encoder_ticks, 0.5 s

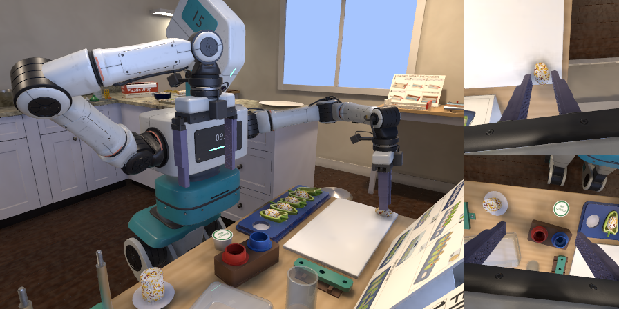R joints 152 48 -110 113 -43 101 -118, 310 -208 231, 0 0 -100, 0 100 0, 128. L joints 103 46 -96 85 -86 90 -134, 551 283 51, 12 1 -99, -13 99 0, 36. Torso joints 206. Base. Camera 777 -646 466, -64 71 -29, 74 67 -1
3772,2597,795,3337,1556,3191,708,128,3223,2571,959,3012,1067,3069,526,36,206,0,0,2048

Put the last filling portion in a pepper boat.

3772,2597,795,3337,1556,3192,708,128,3203,2577,954,3023,1055,3047,531,36,206,0,0,2048
